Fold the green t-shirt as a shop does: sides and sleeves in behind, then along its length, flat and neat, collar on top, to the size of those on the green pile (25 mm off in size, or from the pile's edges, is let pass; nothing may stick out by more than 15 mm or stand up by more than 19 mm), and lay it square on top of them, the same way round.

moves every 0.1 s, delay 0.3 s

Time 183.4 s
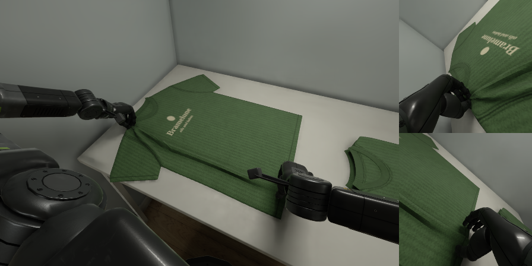C549 R557630313502600506543494590047t515516625i521578625m504578626r487578621l472581609e611561247 L423632382492599506457502410000t517458623i524443625m503442625r487449621l472447610e388536303 E537546

R501504500
R501503500
R500503500
R500504499
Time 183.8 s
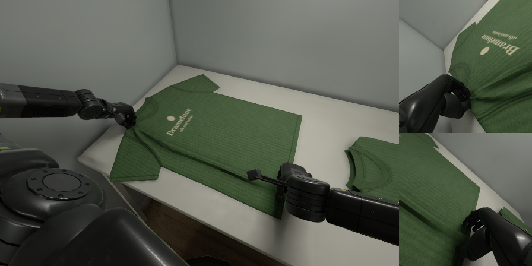C549 R558632313502600506543494590047t515516625i521578625m504578626r487578621l472581609e611562247 L423632382492599506457502410000t517458623i524443625m503442625r487449621l472447610e388536303 E537546

hold
R501503499t501500500
hold
R502503500500500500500
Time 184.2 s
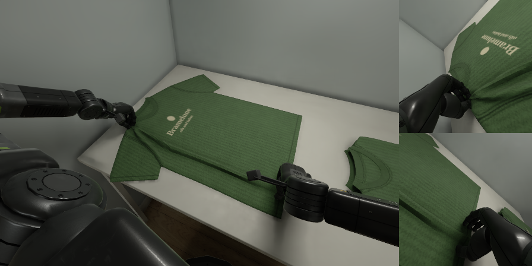C549 R557632313502600505543494590047t514516624i521578625m504578626r487578621l472581609e610563247 L423633382492599506457502410000t517458623i524443625m503442625r487449621l472447610e388537304 E537546

hold
Rt502500500
R501502499
hold
hold
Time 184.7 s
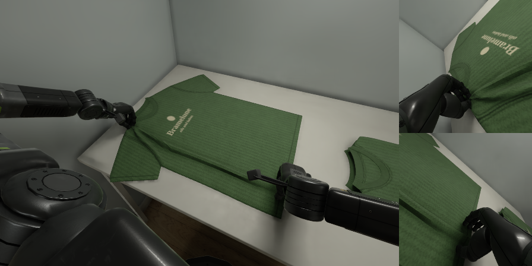C549 R558632313502600505543495590047t515516624i521578625m504578626r487578621l472581609e610563247 L423632382492599506457502410000t517458623i524443625m503442625r487449621l472447610e388537304 E537546

hold
R501503499500500500500
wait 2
R501504500500500500500
hold
R501503499t501502500i500497500m500498499r500498500l500498500
Rt501508499i499496499m501497499r500494500l500494500
Rt502517498i499492499m501495499
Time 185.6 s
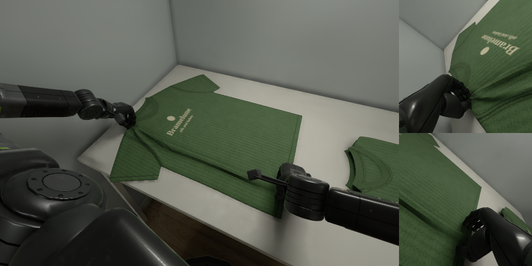C549 R558633313502600504543495590048t514516624i521578625m504578626r487578621l472581609e611563247 L423632382492599506457502410000t517458623i524443625m503442625r487449621l472447610e388537304 E537546

Rt502524495i499489498m500494499r500495500l500495500
R501503500i500490499m500494499r500497500l500496500
R501503500t501510498i500493499m500494499r500495500l500495500
R501502499t500499501i500497500m500495500r500494500l500494500
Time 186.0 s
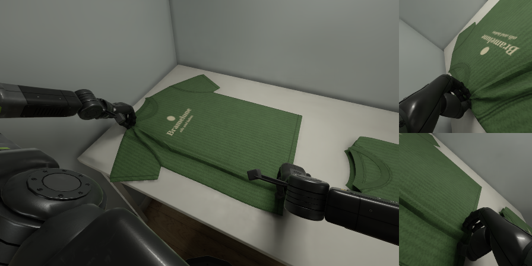C549 R558633313502600504543495590027t516530622i521570624m504573625r487572621l472575609e611563247 L423632382492599506457502410000t517458623i524443625m503442625r487449621l472447610e388537304 E537546

Rt499494503i500500501r500494500l501494500
R501503498t499493503m500498501
Rt499493503r500497500l500497500
R501504498r500497500l500497500
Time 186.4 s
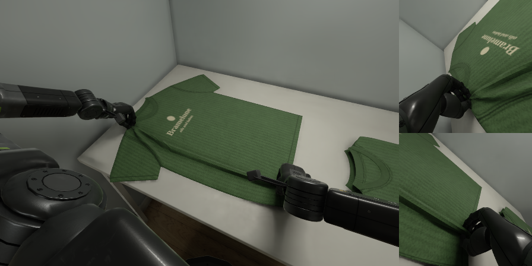C549 R558633313502600505543495590014t516537621i521565624m504567624r487566622l472568609e610564247 L423632382492599506457502410000t517458623i524443625m503442625r487449621l472447610e388536303 E537546

Rt499493502m500499501
hold
Rt499491502i500502500m500500501r500502500l500502500
Rt499489502i500505501m500503500r500506500l500507500
Rt499488502i500506501m500505500r500509500l500509500
Rt499488502i501505501m500505500l500508500
R501504498t499487502i501504500m500504500
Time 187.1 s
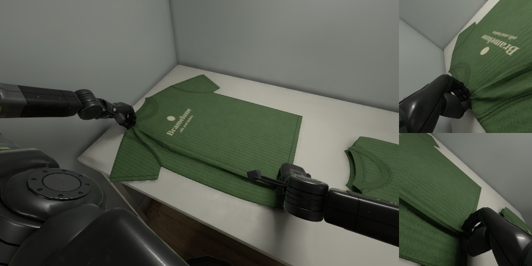C549 R558633314502600505543494590017t516534622i521565624m504566625r487563621l472565609e611564247 L423632382492599506457502410000t517458623i524443625m503442625r487449621l472447610e388537304 E537546

Rt500486502i501503500r500502500
Rt500486502
Rt500492502i500499500m500498500r500498500l500498500
R500504498t500501501m500499500r500495500l500495500
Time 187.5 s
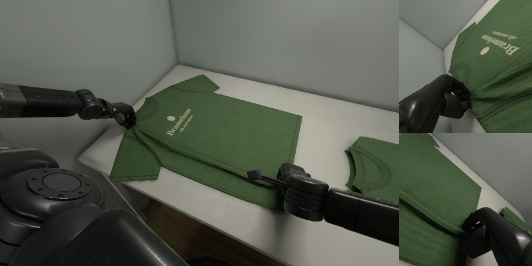C549 R558633314502600505543495590026t515530622i521570625m504571625r487571622l472574609e611563247 L423632382492599506457502410000t517458623i524443625m503442625r487449621l472447610e388537304 E537546

Rt501511499i499493499m500497500
Rt502519495i499490498m500496499
Rt502519495i499489498m500495499l500498500
R502502499t502514496i500491498m500494499r500497500l500497500
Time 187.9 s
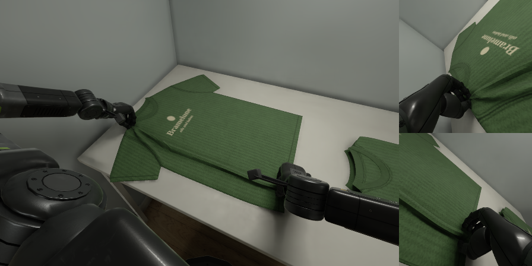C549 R558633314502600505543495590029t515527623i521571625m504571625r487569622l472571609e610563247 L423632382492599506457502410000t517458623i524443625m503442625r487449621l472447610e388537304 E537546

R501502499t500505499i500495499r500497500l500496500
R501503499t500499501i500498500r500496500l500496500
Rt499496502i500499501m500499501r500496500l500496500
R501504498t499494503i500501501
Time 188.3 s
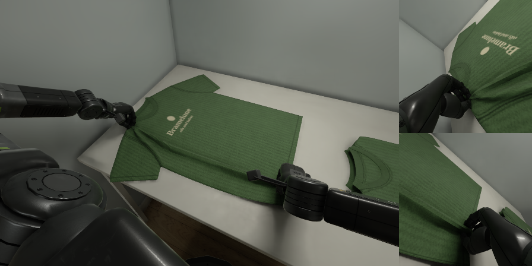C549 R558633313502600505543495590005t517544619i521561623m504566624r487566622l472568609e610564246 L423632382492599506457502410000t517458623i524443625m503442625r487449621l472447610e388536303 E537546

Rt499494503
Rt499494502r500498500l500498500
Ri500502501
Rt499493502i500502501r501500500l501500500
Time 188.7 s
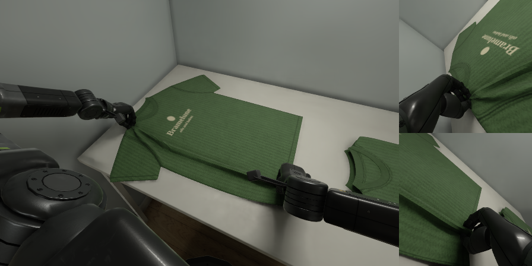C549 R558633314502600506543494590007t516541622i521560624m504564624r487560622l472562609e610564247 L423632382492599506457502410000t517458623i524443625m503442625r487449621l472447610e388537304 E537546

R500504498t499490503m500499501r500503500l500504500
Rt499490503l500504500
Rt500493503i500500501r500501500l500501500
Rt500497501r500496500l500496500
Rt501506498i500495499m500498499l500495500
R501504498t502514495i500491497m500495498r500496500l500495500
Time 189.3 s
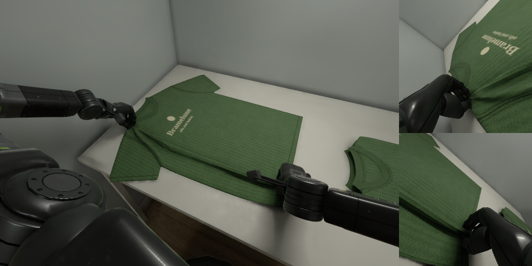C549 R558633314502600505543494590010t515538623i521561625m504563625r487563622l472565609e610564247 L423632382492599506457502410000t517458623i524443625m503442625r487449621l472447610e388537304 E537546

Rt502515494i500491496m500494498
Rt502513495i500492497
R501504498t502513495r500499500
hold
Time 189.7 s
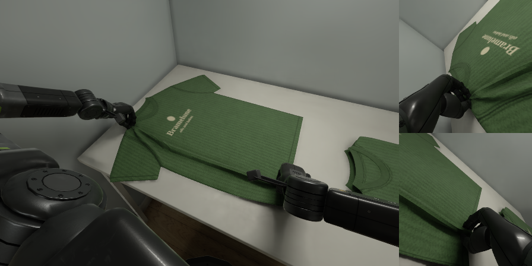C549 R558633314502600505543494590002t516542621i521558624m504561624r488558622l472559609e610564247 L423632382492599506457502410000t517458623i524443625m503442625r487449621l472447610e388536303 E537546

Rt501513495m500496499
Ri499491497r500499500
Rt501513494m500495499l500499500
hold
Rt502514494i500490497
hold
R501505498r500499500
hold
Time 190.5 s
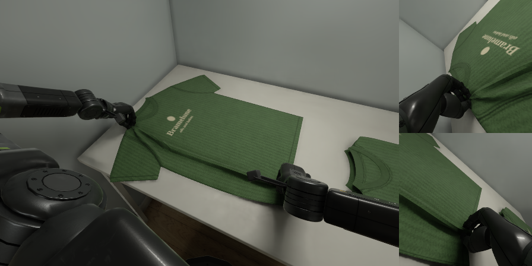C549 R558633314502600505543494590002t516543622i521558624m504560624r488556622l472558609e610564247 L423632382492599506457502410000t517458623i524443625m503442625r487449621l472447610e388537304 E537546

hold
R501503498 L501498499
R501501498 L502497499
R502498499m500495498 L502494500
R503494500l500499500 L502492500501500500500
R503489501i499489496 L501489500502500499500
R502485502500500499500 L501487500502500499500
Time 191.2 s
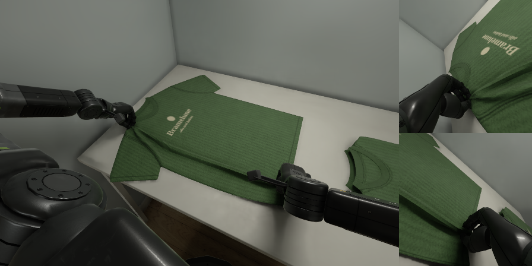C549 R558633313502600505543495590001t516543622i521558625m504560624r488556622l472558609e611564246 L423632382492599506457501410000t517458623i524443625m503442625r487449621l472447610e388536303 E537546

R502484503501501499500 L501486501502500499500
R503484504502500499500 L502486502503500499500
R504485504503500499500t502515494 L503485503503500499500
R504484505503500499500e500489502 L503484503503500499500
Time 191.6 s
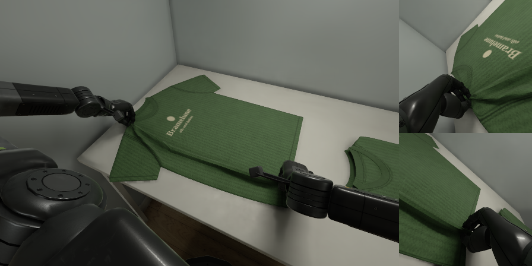C549 R558629314503600505543494590000t516543622i521558625m504559624r488556622l472557609e611561246 L423628382493599508457504410000t517458623i524443625m503442625r487449621l472447610e387534301 E537546

R504484506502500499500r500499500 L504484504503500498500
R504484507502500499500m501496499 L504484505503500498500i495522490
R504485508502500499500 L504484506503500499500
R505485508503500499500l500499500 L504484506503500499500
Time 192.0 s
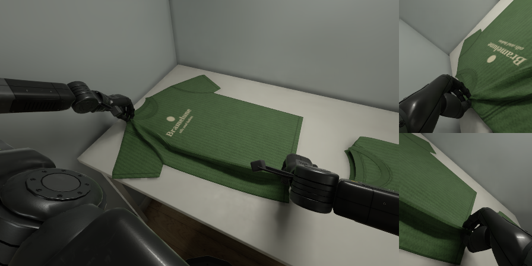C549 R560623316504600508543491590000t516543622i521559625m504559624r488555622l472557609e612557246 L424622384494599512457508410000t517457623i524443625m503442625r487449621l472447610e386532299 E537546

R506484509503500499500m500495498 L505483507503500498500
R506483509503500499500 L505483508503500498500
R505485509502500499500 L504484508503500499500
R505488507502500499500 L504486506503500499500
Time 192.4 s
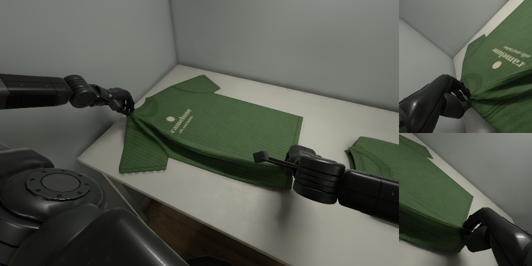C549 R561617320506599511543487590000t516543622i521559625m504559625r488555622l472556609e612554246 L426616387496599516457513411000t517458623i525443625m503442625r487449621l472447610e386531298 E537546

R504491506 L503489504
R503493504e499492502 L503492503
Re498493503
R501498500 L501497500501500500500
